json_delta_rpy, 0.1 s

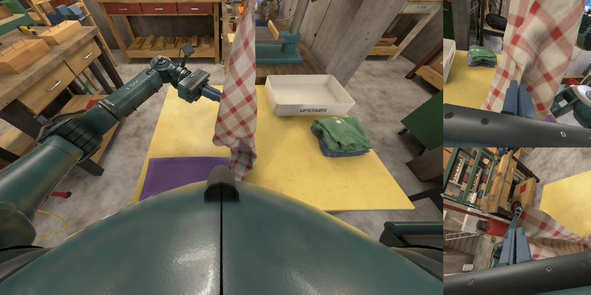R 462 -56 1278, 46 75 -47, 42 -65 -63, 2. L 486 -3 1042, -41 -89 -20, -91 41 7, 3. Base. Head 0 54. Camera 102 0 1324, 58 0 -81, 0 -100 0

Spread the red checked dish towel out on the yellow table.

{"right": {"grip": 0.00}, "left": {"position": {"x": -8.1, "y": 11.8, "z": 8.9}, "rotation": {"roll": 1.4, "pitch": 1.2, "yaw": 3.1}, "grip": 0.04}}
